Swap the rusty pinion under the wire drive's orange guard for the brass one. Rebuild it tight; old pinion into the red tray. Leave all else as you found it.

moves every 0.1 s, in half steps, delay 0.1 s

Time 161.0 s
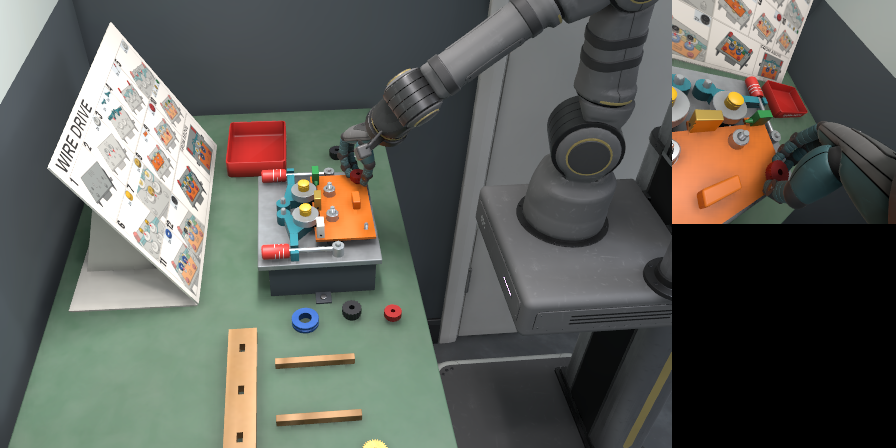C542 R513669468502600500428501569018t513524604i521554605m505554605e600582461

R498496501499376504500
R498496501499390504500
R496496501499398504500t501517494i498490497
R498496501499402502500
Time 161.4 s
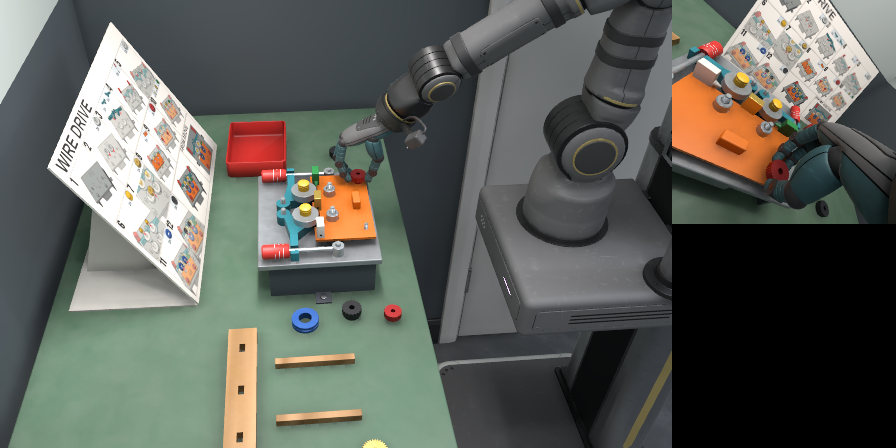C542 R513669468501600500401501512018t513525604i521555605m505555605e607583467

R496498501501402502500
R498498501499398502500
R496496501499384502500e466532623
R498496501499368502500
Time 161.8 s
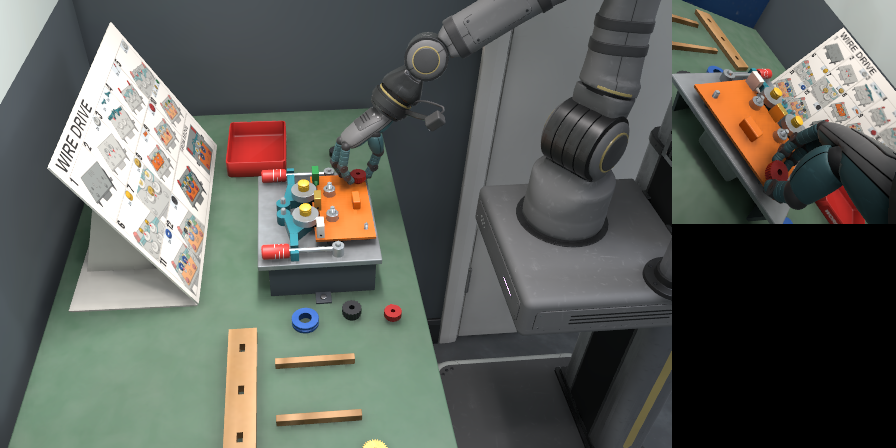C542 R513668468500600500408500460018t513524604i520554605m505554605e605586483

R498498501500354500500
R498502501500342500500
R498502501501336498500t500520493
R499504502501334498500
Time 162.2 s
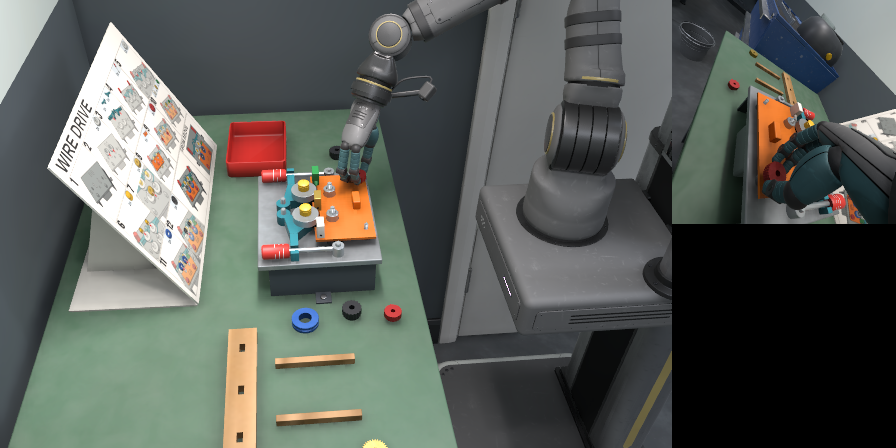C542 R513668468499600500465499406018t513523604i520554604m505553605e593596503

R499502502502332499500
R499502502502332499500
R498502501502332499500
R498502501502336499500
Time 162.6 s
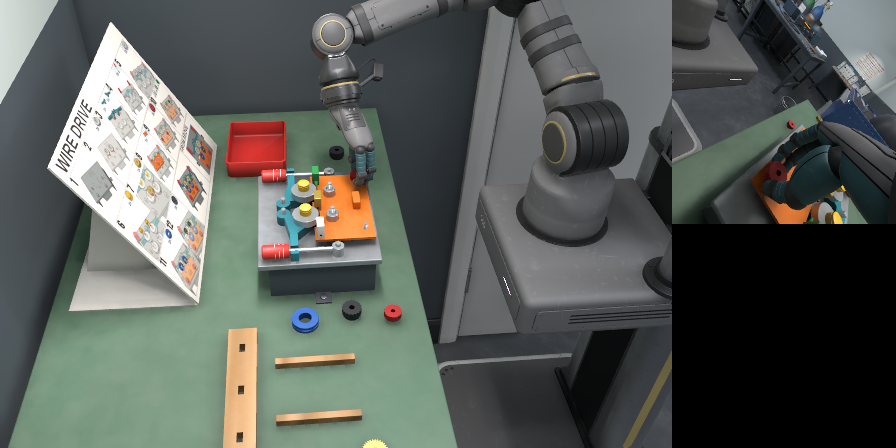C542 R513668468499600499551500414018t513523604i520553604m505553605e571609509

R498500501502374499500
R498500501502422499500
hold
hold
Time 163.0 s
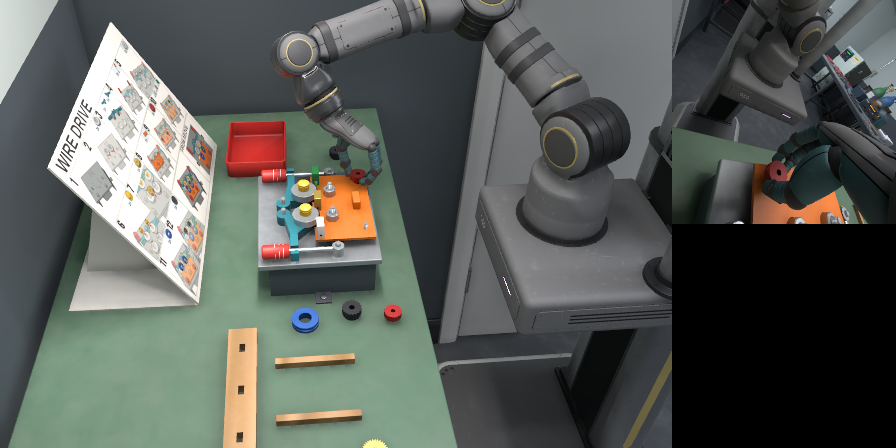C542 R513668468501600499588499453018t513523604i520554604m505553605e560614505

hold
hold
R500500500500500500500
hold
Rt499520494i498492498m501492497
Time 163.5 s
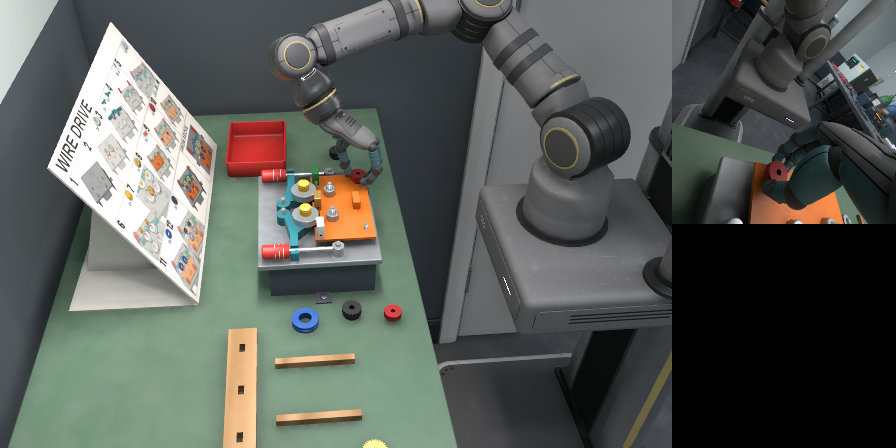C542 R513668468501600499589499455018t513523604i520554604m505553605e560615505

hold
Rt499519494m500493497
Rt499510498i499496499m499496499
R498500501t500501500i501500500m499500500
R498500501503532503500t500499500i500501500m500501500
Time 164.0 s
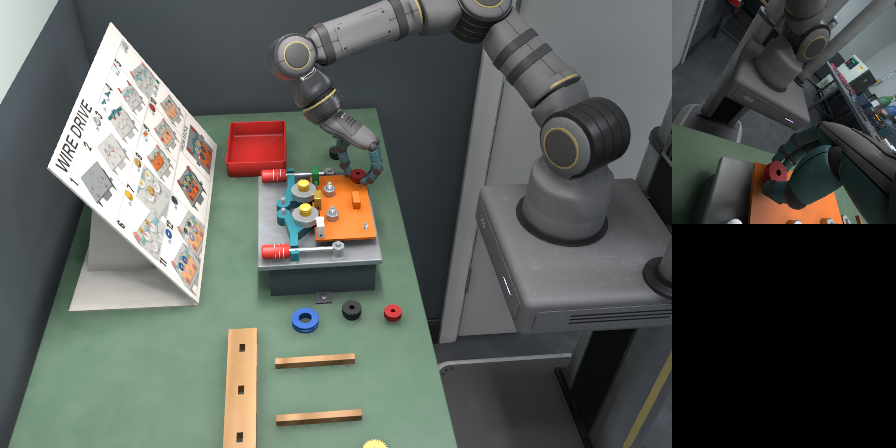C542 R513668468501600499589498455019t513522604i520554605m505553605e560615505

R498500501503580503500t500499500i500502500m500502500
R499500504503624503500t500499500i500502500m500503500e586460532
R499498504502650501500t500497500i500503500m500504500
R499498504500662500500t500497499i500503500
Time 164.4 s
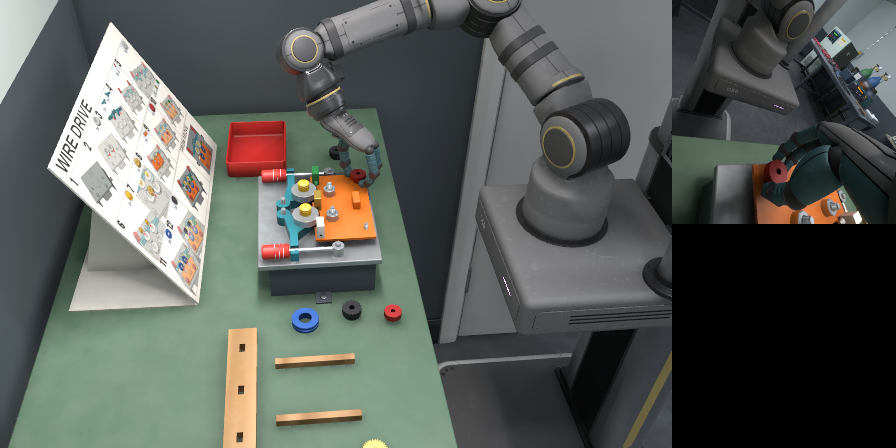C542 R513669467499600500564500424023t513520605i520556605m505556605e570610509

R499496504498666499500i500501500
R499496504498668499500t500499500i500501500m500503500e642412459
R499498502498668499500i500501500
R499500502498666499500i500502500
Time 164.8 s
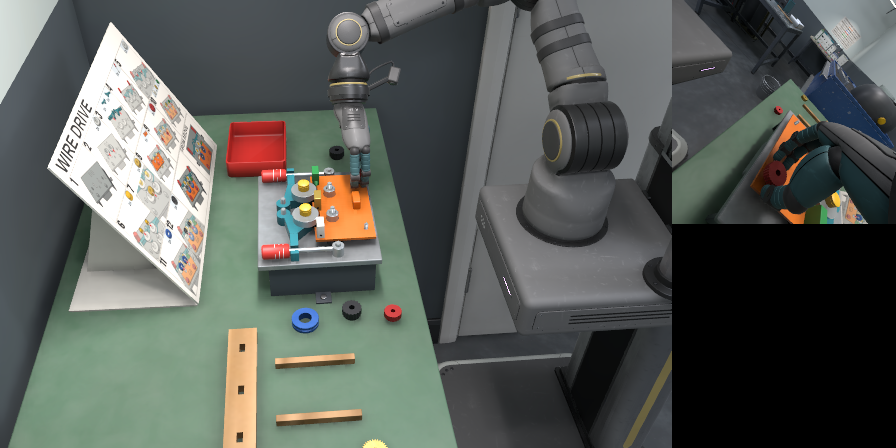C542 R513668467500600500483500401029t513517604i520558605m505559605e591598505

R501504504500664500500
R501508504500654500500e580434362
R503512505500636500500e556454374
R501510502498620499500e535470389
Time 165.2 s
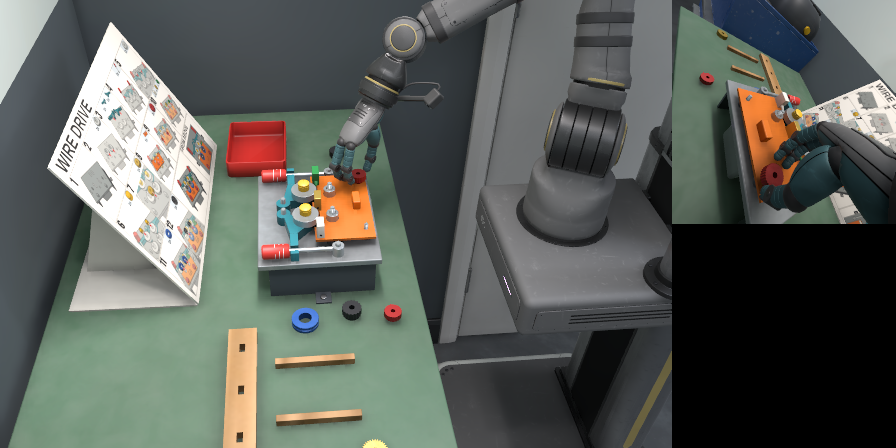C542 R513667468500600501414500449030t513518604i520560605m505561605e605586485

R500506500498608501500e521478394
R498504499498604501500
R499504498499602502500
R498504499500604500500
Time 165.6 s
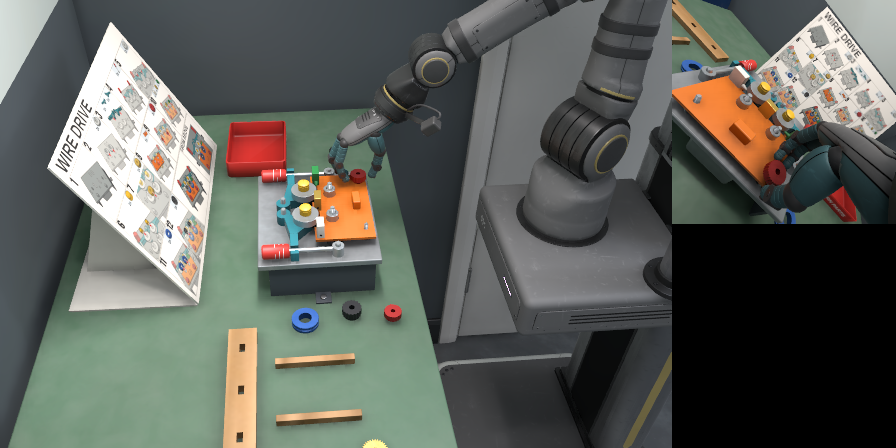C542 R513668468500600500400500505030t513518604i520560605m505561605e608583469

R498504499500618500500
R496502501499636502500
R494498500501650504500
R494496500503660505500
